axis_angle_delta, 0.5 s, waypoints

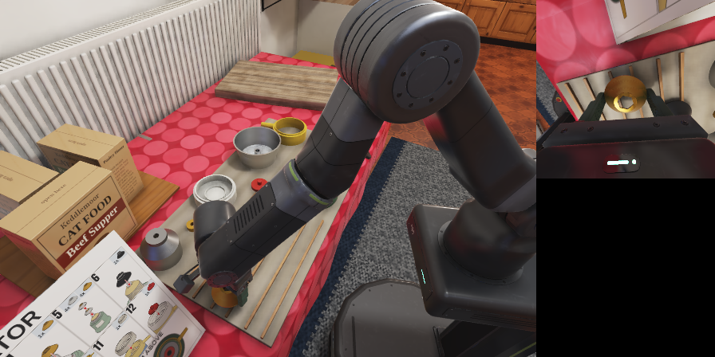R 594 138 49, 0 0 -100, 87 -49 0, 73. Base. Camera 458 432 687, 11 -71 -69, -99 -15 0

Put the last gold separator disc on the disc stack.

position: -6.6 -14.0 10.5; rotation: -0.02 0.00 -1.00 12.5; gripper: 6.4
base: 0.0 0.0 0.0
